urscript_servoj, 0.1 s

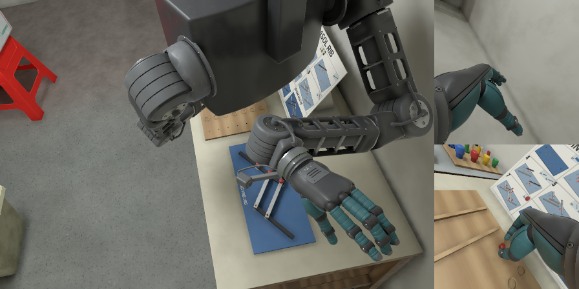R joints -29 3 -100 79 -38 -46 15, -254 191 33, 0 0 -100, -9 100 0, 13, tips 15 27 125, 15 66 125, 7 44 74, -10 40 66. L joints 53 -6 -80 111 -43 -104 65, 446 -154 505, 84 0 -55, -55 0 -84, 96, tips 15 12 123, 21 -106 124, 4 -106 125, -13 -107 122. Torso joints 535. Base. Camera 507 -376 1048, -52 25 -82, 56 82 -11
servoj([-0.5012, 0.0607, -1.7409, 1.3725, -0.6607, -0.7975, 0.2559]) # right
rq_move(221) # right
set_thumb([0.015, 0.027, 0.125]) # right
set_index([0.015, 0.066, 0.125]) # right
set_middle([0.007, 0.044, 0.074]) # right
set_ring([-0.010, 0.040, 0.066]) # right
servoj([0.9230, -0.1053, -1.4034, 1.9397, -0.7431, -1.8110, 1.1282]) # left
rq_move(0) # left
set_thumb([0.015, 0.012, 0.123]) # left
set_index([0.021, -0.106, 0.124]) # left
set_middle([0.004, -0.106, 0.125]) # left
set_ring([-0.013, -0.107, 0.122]) # left
set_torso([0.535])
set_base([0.000, 0.000, 0.0000])

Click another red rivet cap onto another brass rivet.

servoj([-0.4997, 0.0543, -1.7363, 1.3433, -0.6693, -0.7758, 0.2701]) # right
rq_move(219) # right
set_index([0.015, 0.067, 0.126]) # right
set_middle([0.007, 0.044, 0.073]) # right
